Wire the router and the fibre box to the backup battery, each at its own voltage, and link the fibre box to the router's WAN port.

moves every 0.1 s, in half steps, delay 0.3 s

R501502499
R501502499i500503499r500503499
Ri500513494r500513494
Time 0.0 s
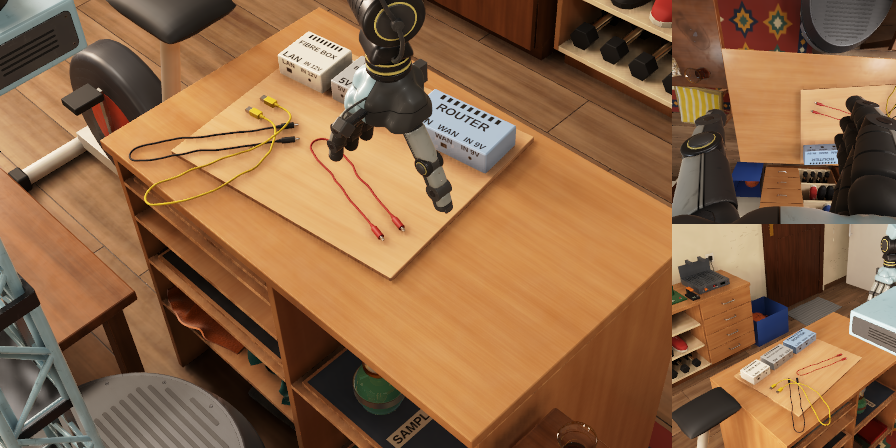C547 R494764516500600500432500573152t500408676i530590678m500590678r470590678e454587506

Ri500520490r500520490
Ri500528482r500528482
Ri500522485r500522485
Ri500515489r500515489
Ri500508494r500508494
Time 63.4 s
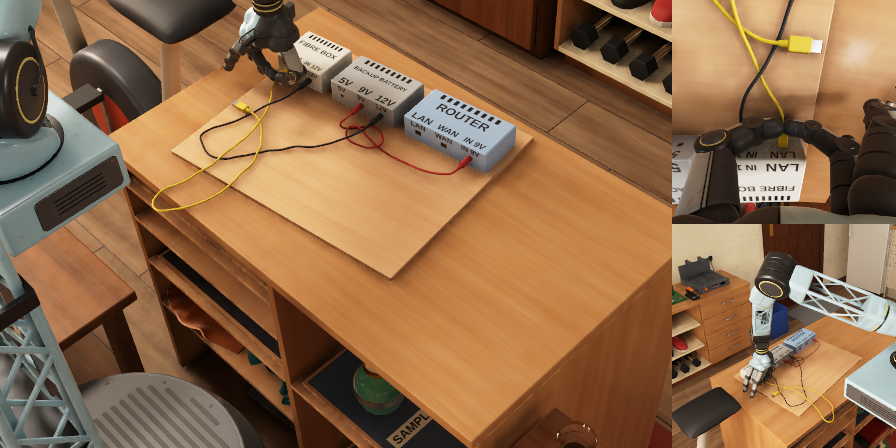C547 R437842667497600502424496565000t500487659i530608670m500508661r470596676e376679640

Ri500503498r500505498
Ri500502498r500506497
R500498497
hold
Ri500498501m500493496r500502499
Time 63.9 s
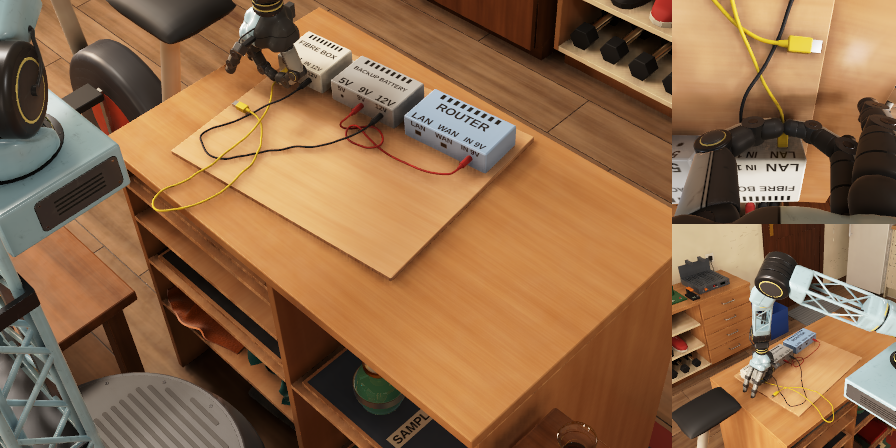C547 R437842667497600502424496565000t500487659i530604673m500509661r470598675e376679640

Ri500496502m500492495r500499501
Rt500505497i500494503m500491495r500497502
Rt500506496i500494503m500490494r500495502
R500500500t500507496i500495502m500489494r500495502
R501500501500498500500m500488493
R503500503t500506496i500497501m500490494r500498501
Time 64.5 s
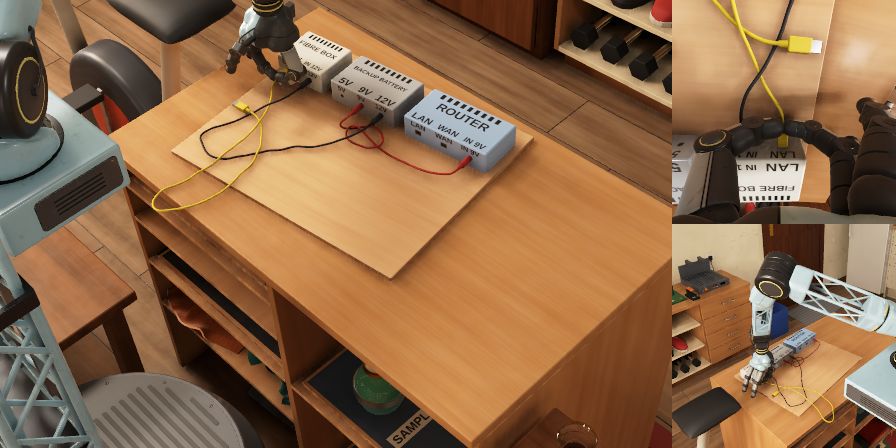C547 R437841667497600502424496565000t500487659i530601673m500509661r470600674e376679640

R506500503m500491495
R506498503501500499500m500490494
R507498504t500507496m500489494
R506498506m500489493
hold
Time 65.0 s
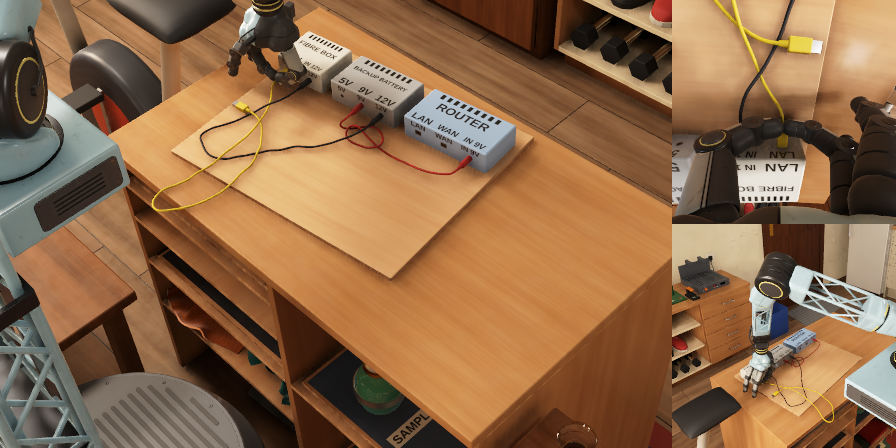C547 R437842667497600502424496564000t500487659i530595676m500508661r470595676e376679640

hold
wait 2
R503498500
R500498497
Rt500503497i500508497m500495495r500508496
R501500499t500495498i500516491m500505497r500517491
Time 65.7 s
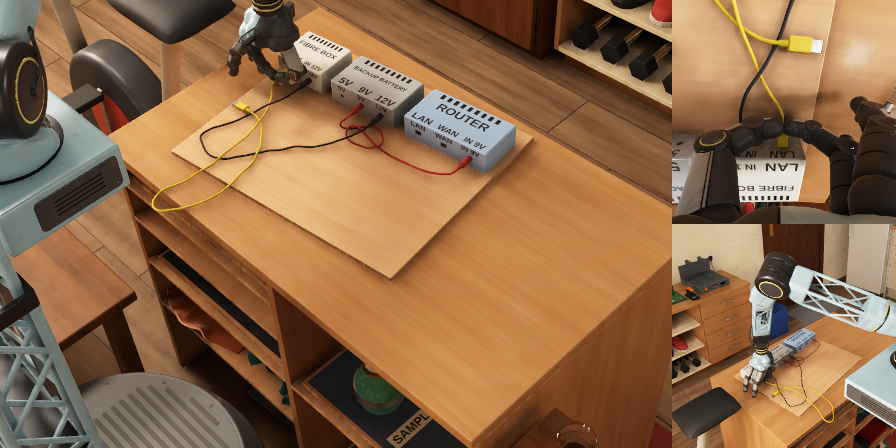C547 R437841667497600502424496564000t500487659i530595676m500508661r470595676e376679640

Rt500489500i500522487m500513499r500525485
Rt500488500i500520487m500514500r500517489
Ri500514490r500515488
R500496497t500496500i500509493m500504501r500508493
R500478494500498500500m500501500e493482493
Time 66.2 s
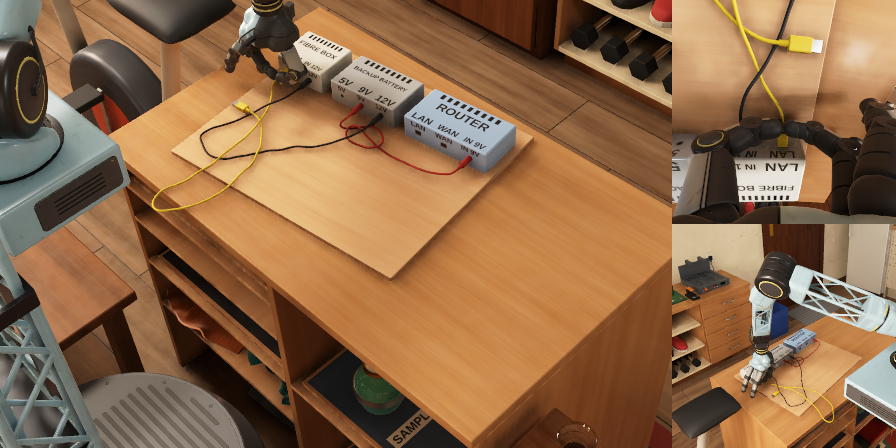C547 R437841667497600502424496564004t500484657i530608669m500512659r470610668e376679640

R499456490500494500500i500505496
R495446483503478500500i500502498
R486452477503460500500i500501499
R480470474503444500500
R478486474503438500500
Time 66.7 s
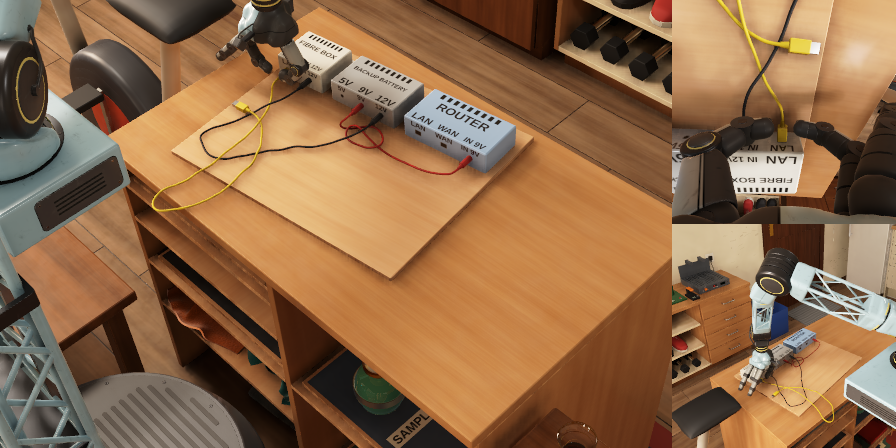C547 R437837667497600502422496563023t500476658i530624658m500522660r470624657e375674638

R476496473503434500500
R478498474504434501500
R476500473504434501500e538474474
R478500474504434501500
R478502474504434501500
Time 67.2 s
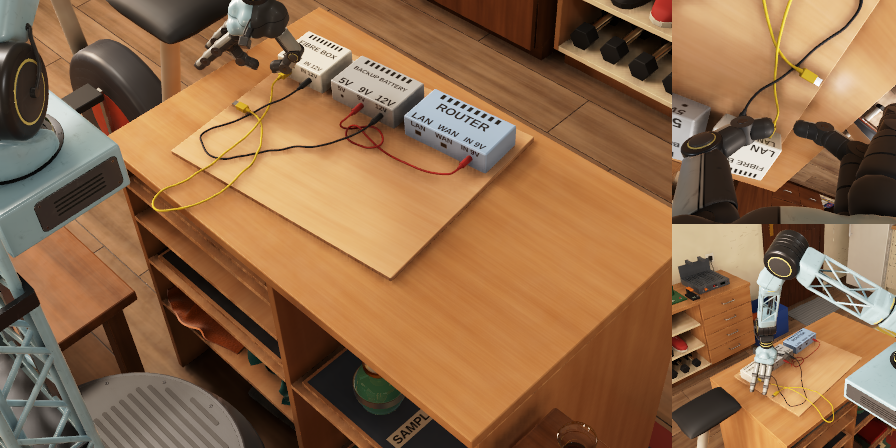C547 R432830661496600504402495521023t500476658i530625657m500522660r470624657e379662631

R476502476504434504500
R476504476503436506500
R479508476501438504500
R480524480503444503500
R483538483503454503500
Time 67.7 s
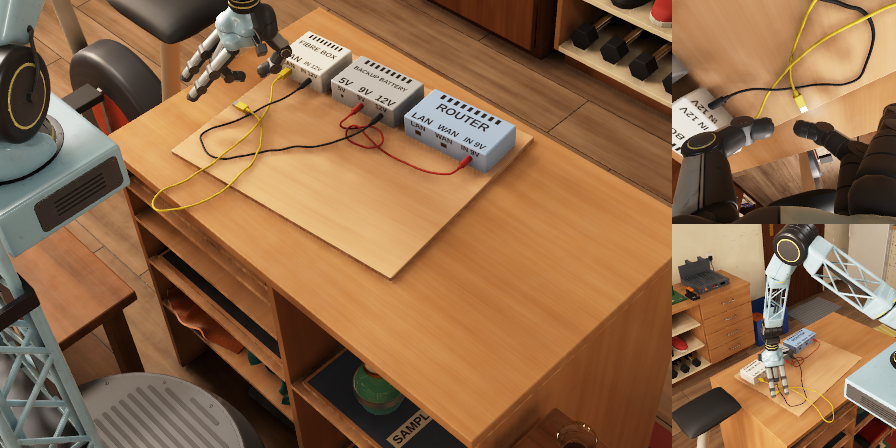C547 R425830655492600504407494463023t500476658i530625657m500522660r470624657e390656623

R490546487500472503500
R497544494e522534514
R499530499500498500500e514524511
R501514496e504512507
Re493504507
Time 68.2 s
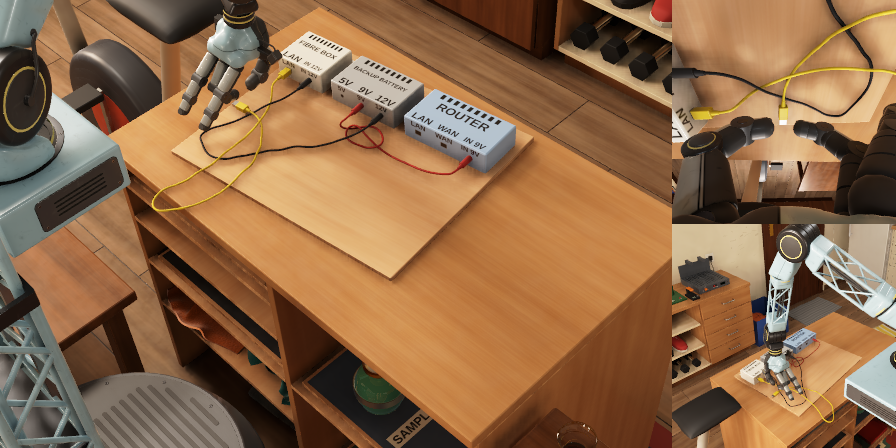C547 R421837650488599501432493427023t500476658i530625657m500522660r470624657e399659622

hold
hold
hold
R503510497503500503500
R507520496506498506500
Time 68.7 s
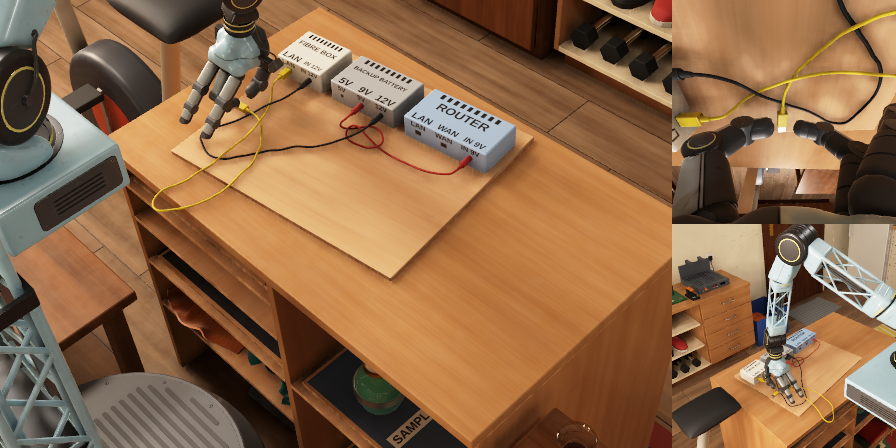C547 R420840650488599501433493426023t500476658i530625657m500522660r470624657e402662623

R507520496
R503514497503500503500t500502500m500498500
R497508500t500505500m500495500
R500508497
Rt500504500m500495500
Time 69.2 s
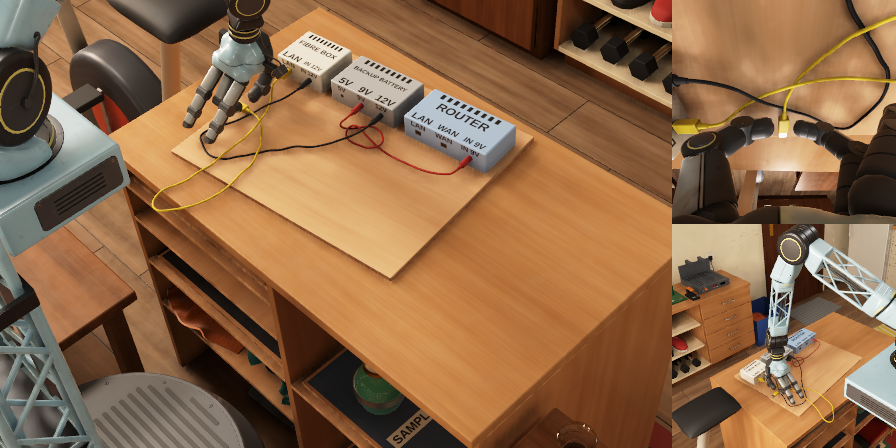C547 R422843650486599503434493425023t500476658i530625657m500522660r470624657e408664621

Rt500504500m500495500
Rm500495500
Rt500504500m500495500
Rt500504500m500495500
Rt500500499m500499499
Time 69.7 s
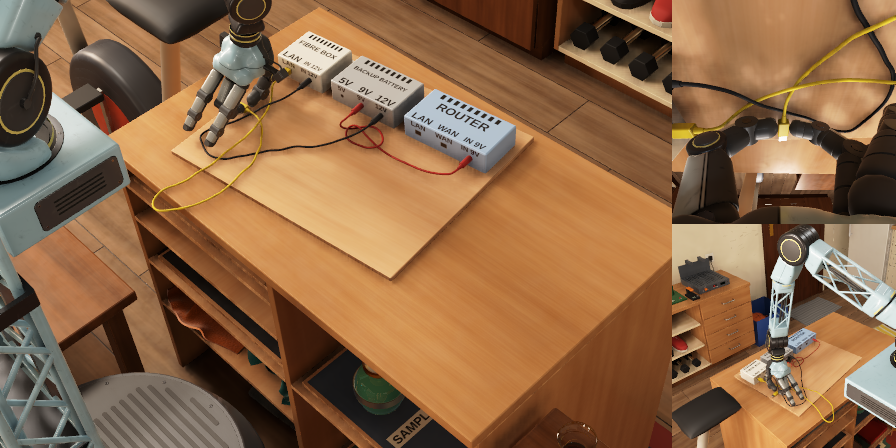C547 R421845650485599504434493425012t500481658i530625657m500516660r470624657e409665621

Rt500504496i500497502m500491494r500497503
Rt500509493i500494505m500483489r500493506
Rt500514491i500493506m500478485
R501490499499502501500t500513492i500492506m500480487r500492506
R501472499496504504500i500492506m500480488r500492506
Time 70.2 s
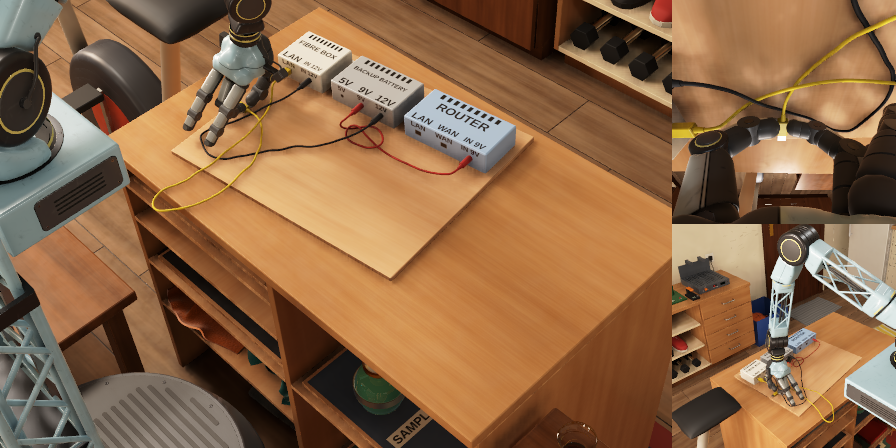C547 R421845650485599504434493425007t500482658i530624657m500513660r470624657e409665621

R507450496493510507500t500512492i500492506m500481489r500492506
R517432486490520510500t500512493i500492505m500482490r500492505
R539432471490532513500i500492505r500492505
R564446451491544514500i500492505m500483490r500492505
R584468437493552513500i500492505r500492505e548488464
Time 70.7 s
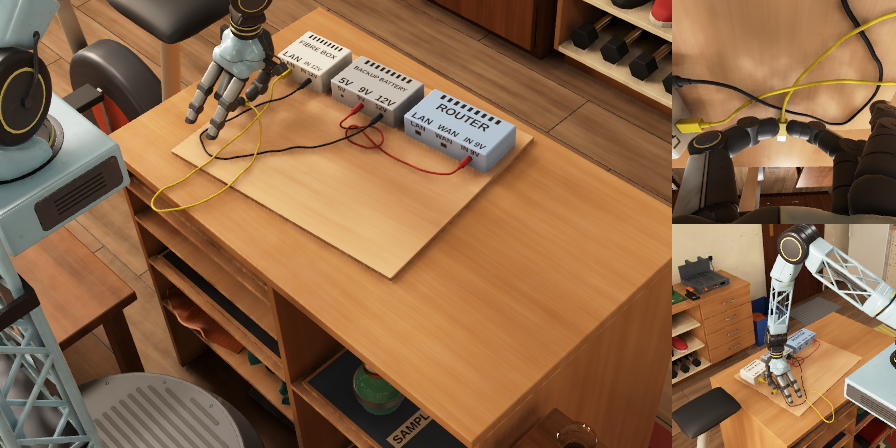C547 R421839650483599502432489428007t500482659i530613666m500512660r470613667e405662621

R593480432497554511500i500492505r500492504
R594490430498550510500
R597496430500548506500
R597504433500546503500t500511493i500499500m500484490r500496502
R598506435501544499500
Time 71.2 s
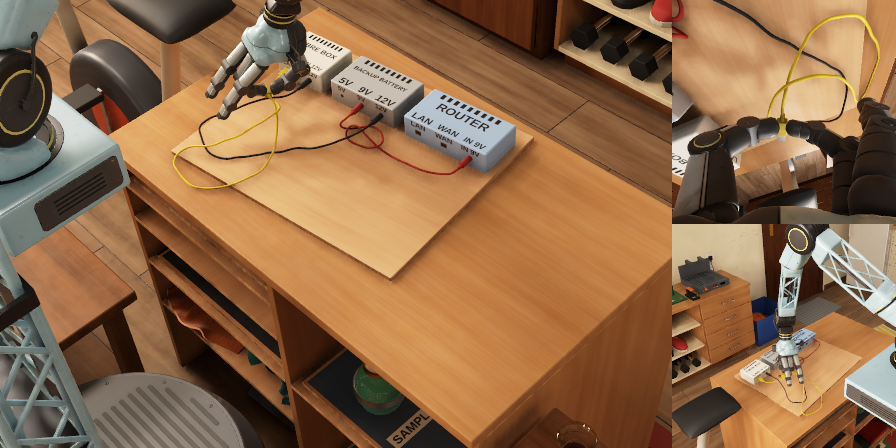C547 R437827638474596504411478459007t500482659i530601674m500512660r470601674e412655612

R597508433501542499500
R598510432500540497500i500498501e554512458
R598512435500540497500e553514460
R600510436501542496500e547514462
R597510439501542496500
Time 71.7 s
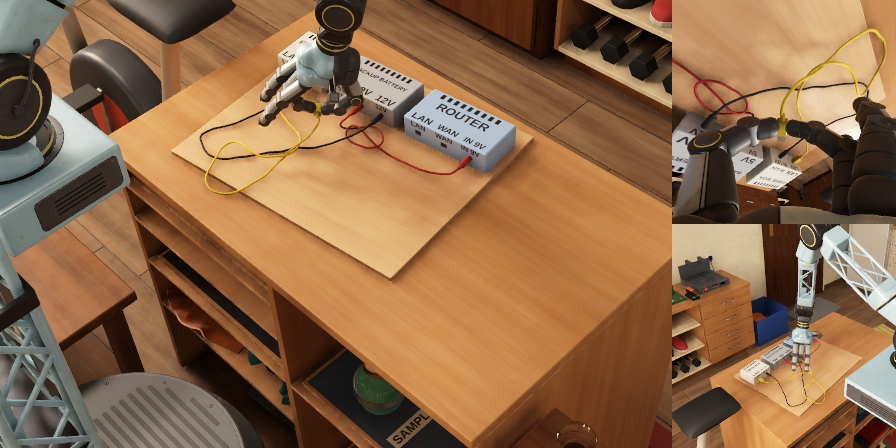C547 R461827622476596515403476497007t500482659i530598675m500512660r470595676e428658602

R597514439500542492500
R598516443497540486500i500499500
R598520449493538479500
R591528464489534477500i500499500
R578536483488526479500
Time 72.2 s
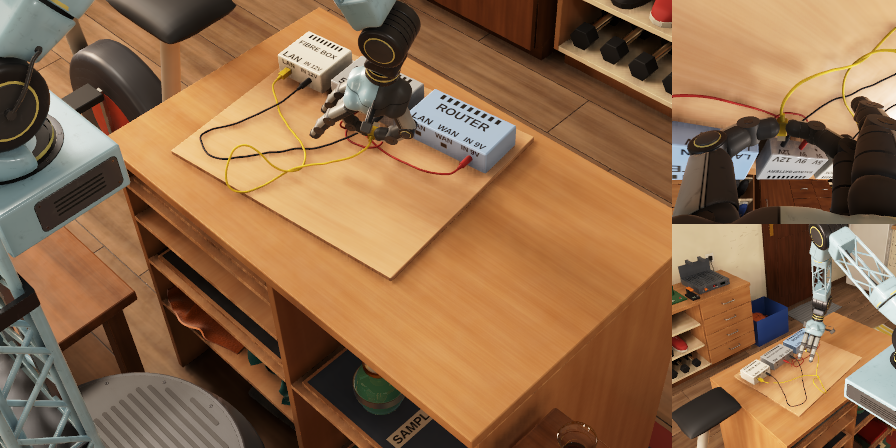C547 R486830606486596522408479532007t500482659i530596676m500512660r470595677e441662592

R558538499490516482500
R537534512494508489500e503526520
R517526514496502493500
R507514510
hold
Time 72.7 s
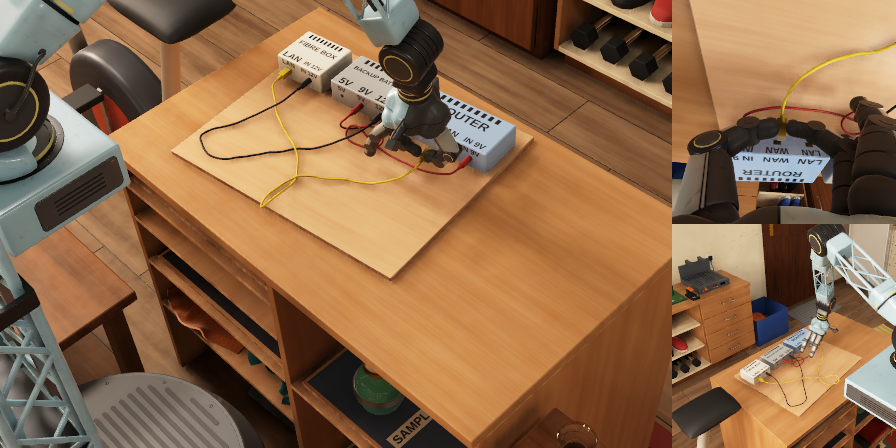C547 R508837599506599516417496556007t500482659i530595676m500512660r470594677e445670595

hold
R501502499501500499500
hold
hold
R501500504499498501500t500513492m500482489
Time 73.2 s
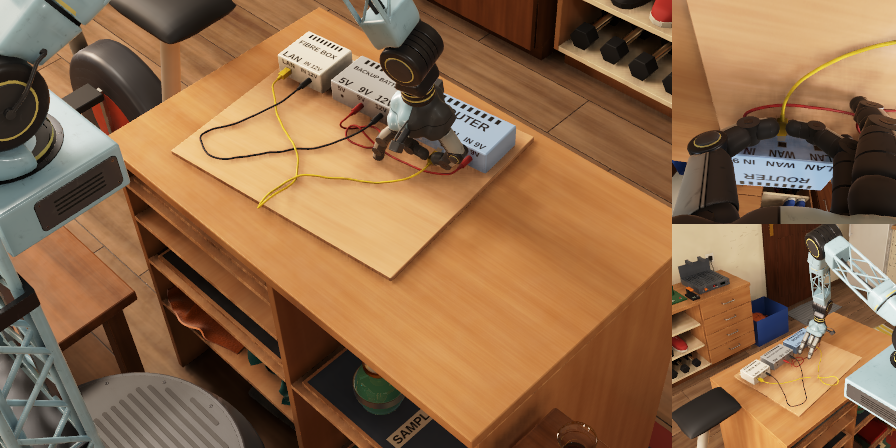C547 R510840601509599514418500557007t500482659i530595676m500512660r470594677e445673596

R503498511494496503500t500515491m500479487
R507500513t500515490m500478486
R506502511t500516490m500477486
R508500503
R507500504
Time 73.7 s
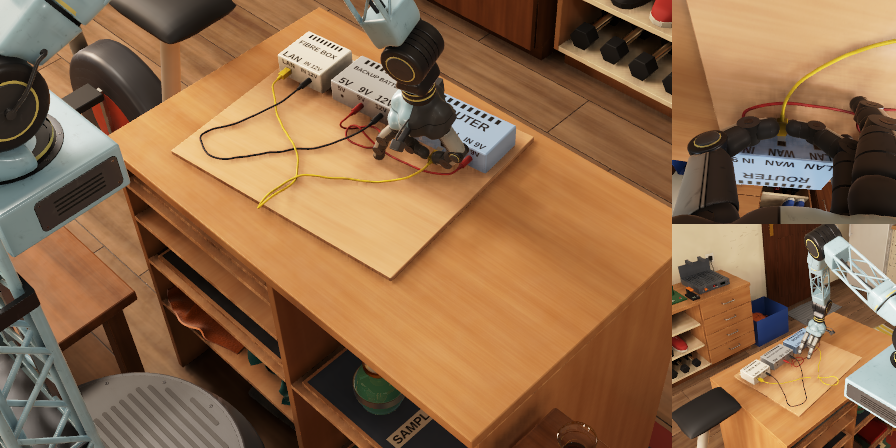C547 R511840602509599513417500556007t500482659i530595676m500512660r470594677e444674598

R506500506
R504502504
R504502504
R504502504
hold
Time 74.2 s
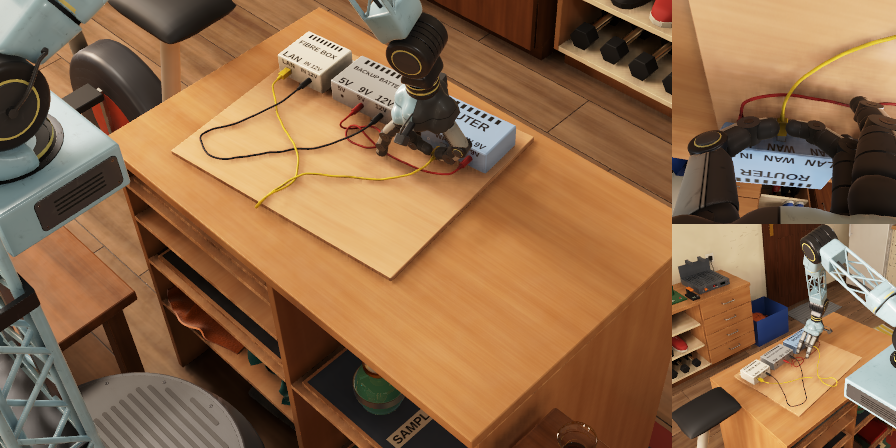C547 R512840604509599512417501556007t500482659i530595676m500512661r470594677e443676601

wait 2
Rt500508495m500488493
R499502499t500500499m500499500
Rt500499500m500501500
R497502500t500499500
R494502500t500499500m500502500
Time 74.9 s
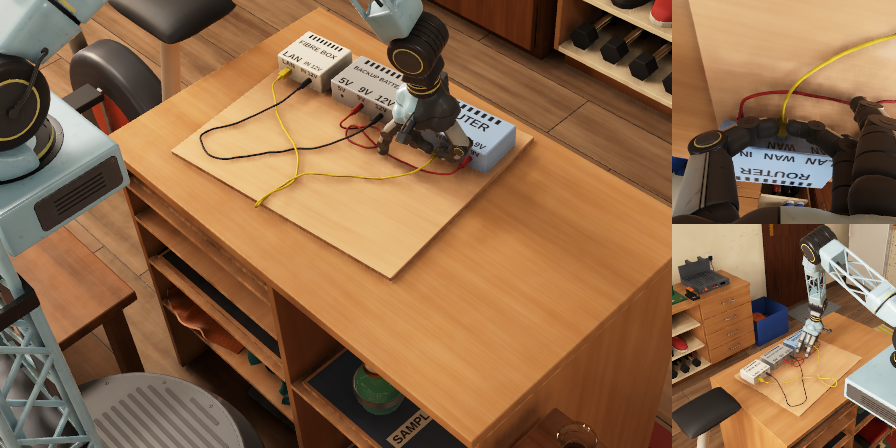C547 R513840604509599512417501556007t500482659i530595676m500512661r470594677e443676602

R494502500t500498500m500502500
R494502500494498506500t500494500i500502499m500505500r500502499
R496500499489498511500t500495499i500515492r500516491
R493502496484502515500t500498499i500520489r500519489
R492504491486504514500t500502499i500522486m500502499r500519488
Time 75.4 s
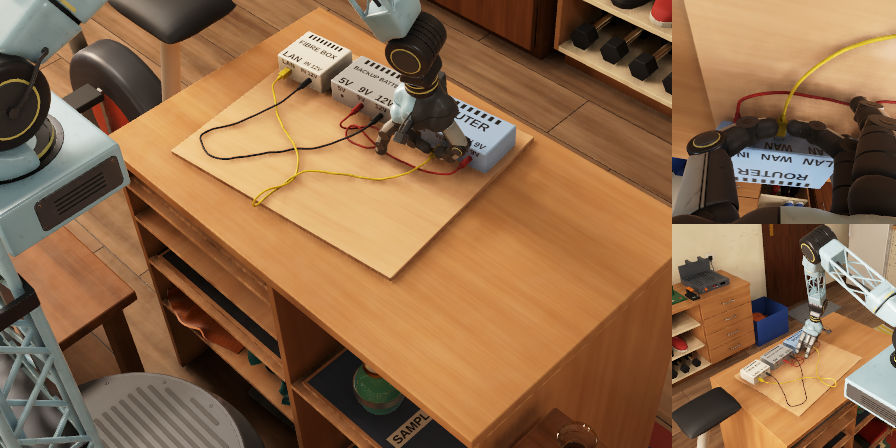C547 R512841605509599512417501556010t500481659i530595676m500514661r470594677e442676602

R490510487491506511500i500516489r500516489
R492514489497506506500t500504500i500512490m500497500r500513490
R494512491500504503500t500501500m500495500
R496508496
Rm500495500
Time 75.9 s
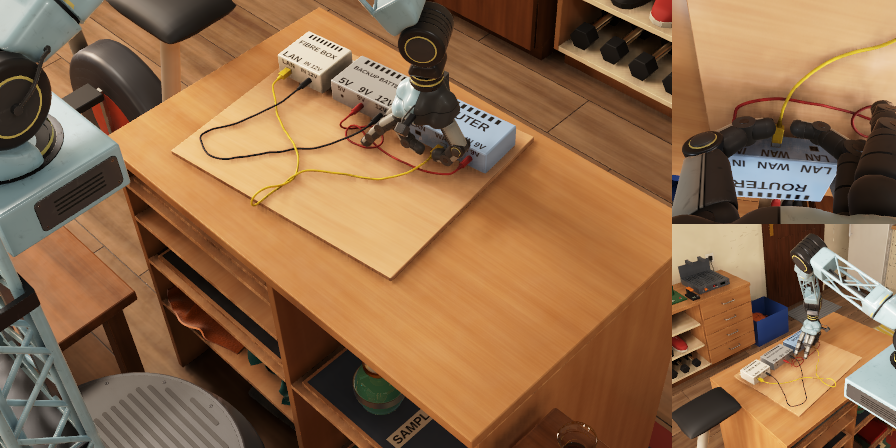C547 R509841604498600502418497557017t500478658i530617663m500518660r470616664e438683611

Rm500495500
R501500499m500495500
Rm500495500
Rt500503499i500504496m500497498
Rt500502500i500505496m500499500
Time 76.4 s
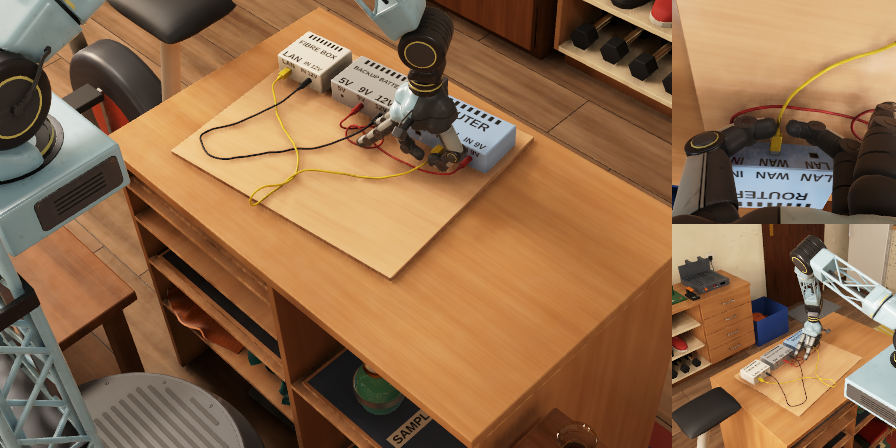C547 R508843603497600502419496559009t500479658i530620661m500512660r470621660e438684611

Rt500506500m500499500
Rt500506500
Rt500506500
Rt500501499
Rt500502498i500500499m500496497r500502498
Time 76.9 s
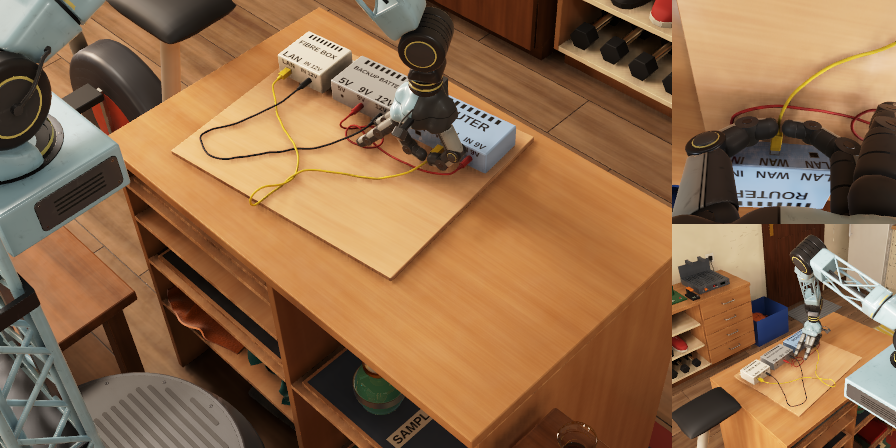C547 R508843603497600502419496559003t500481658i530621660m500508660r470621660e438684611

Ri500498502m500495497r500499500
Rt500503498i500496503m500495497r500498502
Ri500498502m500495498r500498501
R501500499i500498502r500499500
R504498496i500498501m500494498r500499501
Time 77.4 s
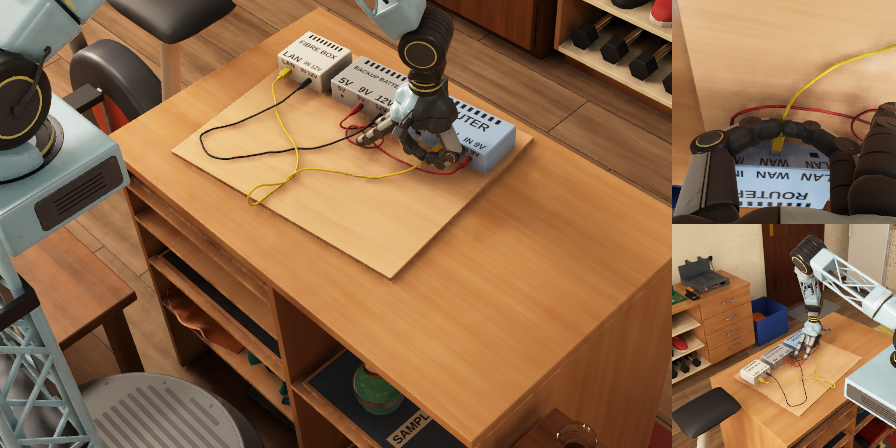C547 R508843603497600502419496559000t500485657i530620661m500506659r470620662e438684611

R509496494t500504498i500497502m500494497r500499500
Rt500505498i500496503m500493496r500499500
R506500500i500492505m500492495r500498501
R506502503t500506497m500491495
R507500504i500494504r500502499
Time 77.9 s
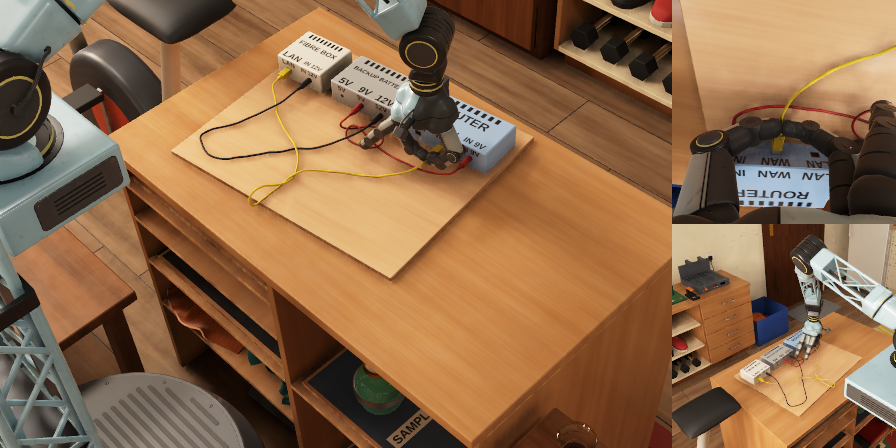C547 R509842602497600502419496559000t500485658i530614665m500505660r470613667e438684611

R506500506t500506497i500493504
R507500507i500493504r500503498
R507500507i500495503m500490494
R507500507i500496502r500501499
R508498509
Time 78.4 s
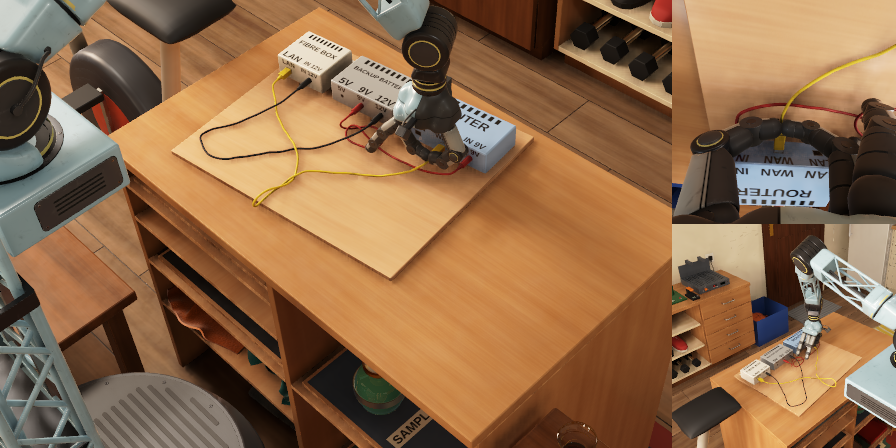C547 R509842602497600502419496559000t500485658i530606671m500506660r470607671e439685611

R508498509
R510498510i500498501r500503498
R510500510
R510500510
R510500510
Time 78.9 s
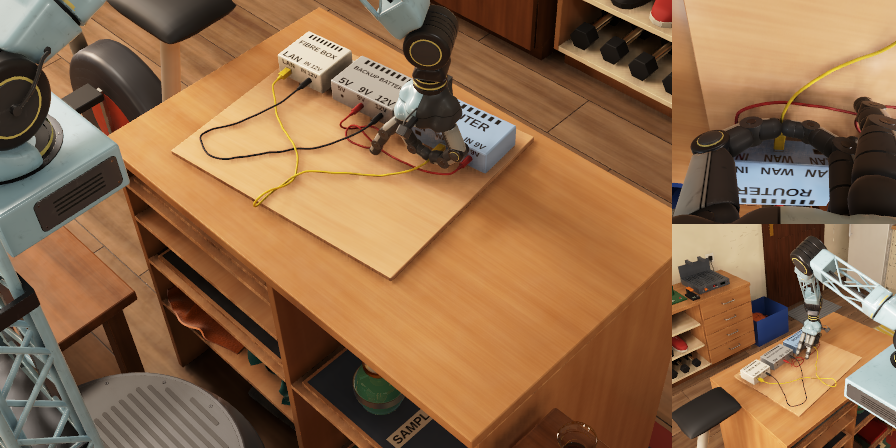C547 R510842603497600502419496559000t500485658i530599675m500506660r470604673e438685611

R510498510
R511498511
hold
hold
R506500506
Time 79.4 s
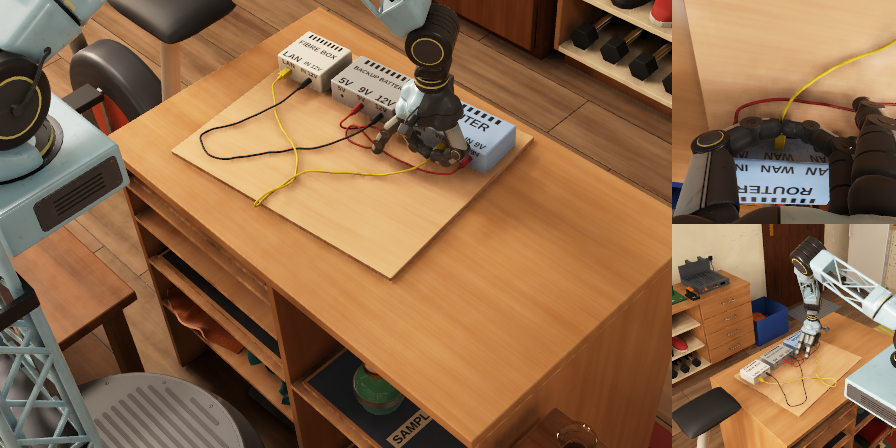C547 R511842604497600502419496559000t500485658i530598675m500506660r470604673e438686611

R504500501
hold
hold
R501502499
R499502496t500507496i500499500r500505497
Rt500503497i500506496m500496496r500509494
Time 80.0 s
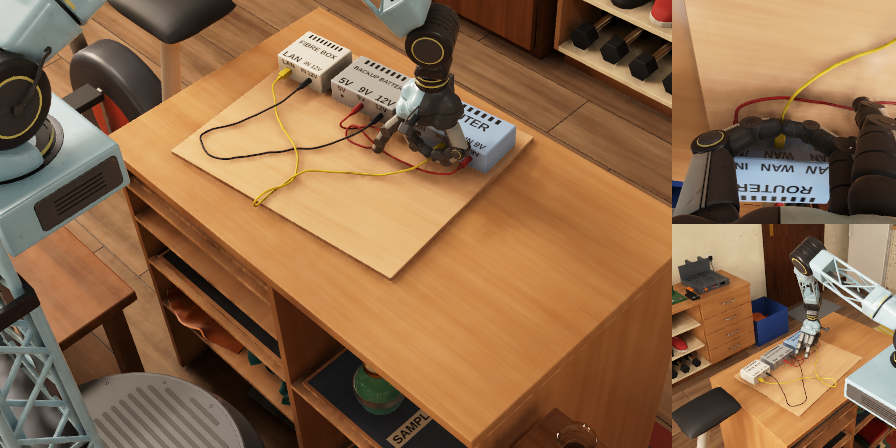C547 R511842604497600502419496559000t500485658i530598675m500506660r470604673e438686611

R500500497t500496499i500516491m500508499
Rt500491500i500517490m500515500r500513490
Rt500490500i500516489m500517500r500509493
Ri500511492m500512501
R500498497i500511491m500505500r500505496
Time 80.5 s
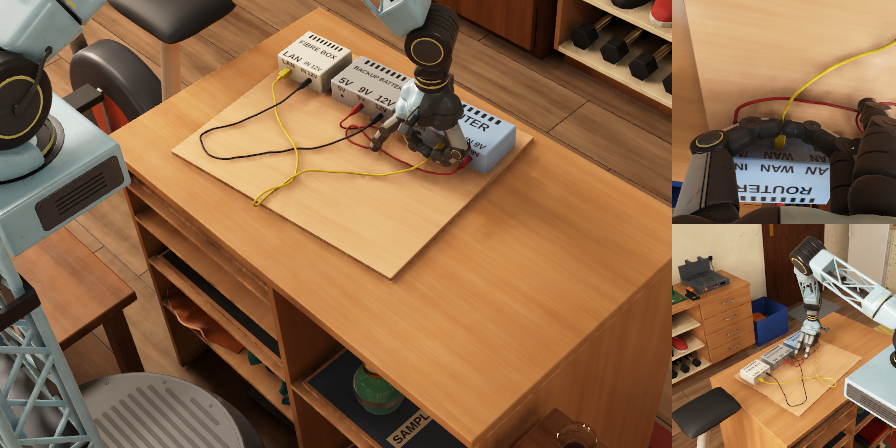C547 R511842604497600502419496559001t500484658i530608670m500508659r470612668e438685611

R501482496r500505496
R501462496r500505496
R501438496r500505495e476452495
R497424494t500499500m500501500e469442494
R493404490t500496500m500505500e459428492
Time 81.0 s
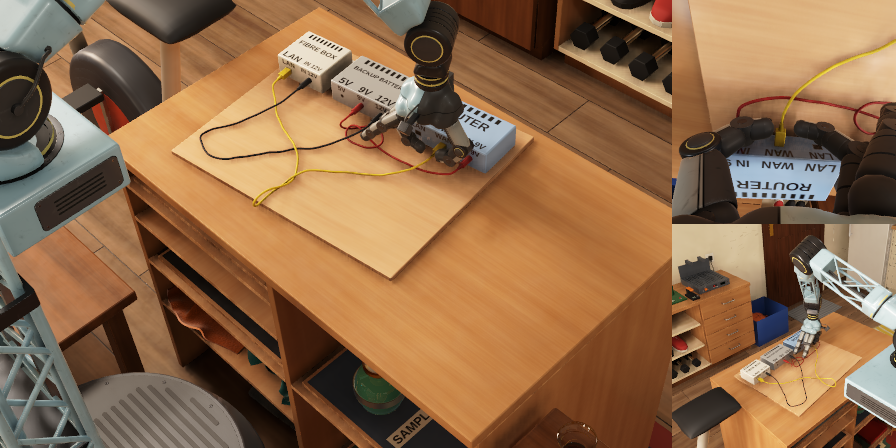C547 R511839604497600502419496559024t500475657i530623658m500523660r470620661e438684611

R480398486t500492500m500508500e448420495
R458404480t500489501m500511500e438412494
R434418470497500500500t500488505m500511505e429412494
R418436465t500488510m500512510
R414450464496500499500t500488514m500508512
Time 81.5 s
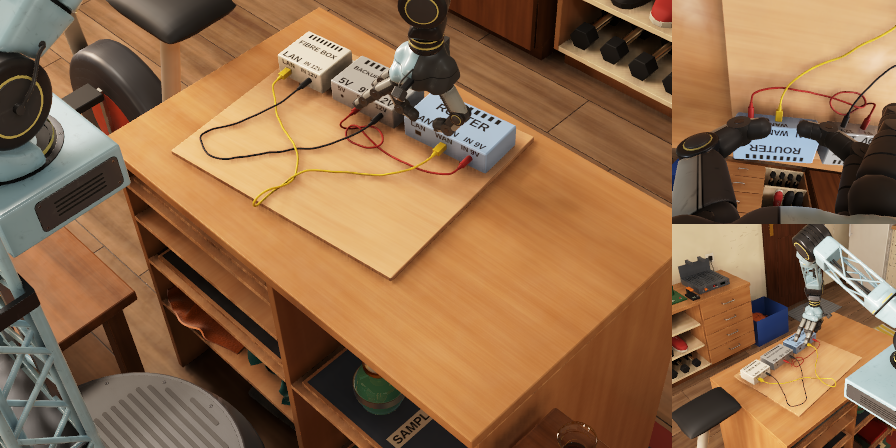C547 R508817601498600502419497559034t500470658i530624657m500528660r470624657e430669608

R423462467t500488514m500508512
R432468474499500499500t500488510m500511509
R449476480t500488505m500513506
R465484484t500489501m500513502
R480492491
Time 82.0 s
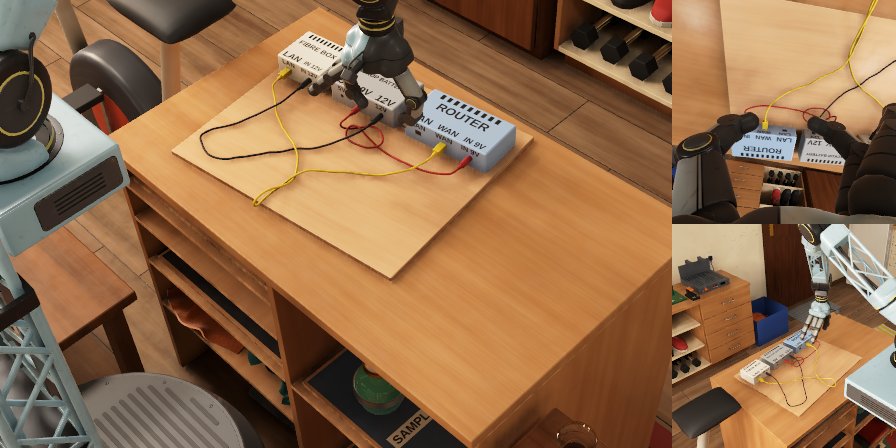C547 R488803594500600501419499559068t500452673i530624657m500544674r470625657e415649605

R492498494499500501500
Rm500502500
hold
hold
hold
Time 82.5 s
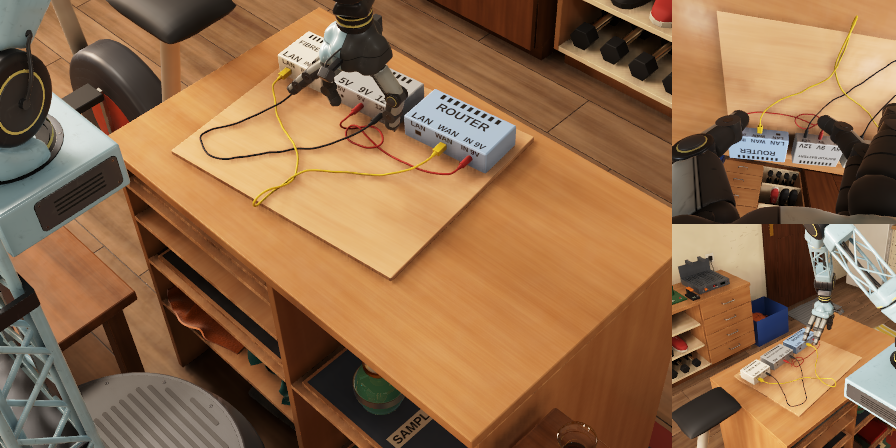C547 R481799591500600501419500559095t500439676i530624657m500558678r470625657e409642602

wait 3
R490508515t500504500m500496500
R477516537t500508500m500493500
R461524560500502500500t500511500m500490500
R453528572t500510499m500489497e459512535
R447532580501502501500t500509496m500488491e456514538
R447532583501502501500t500509491m500488487e456518541
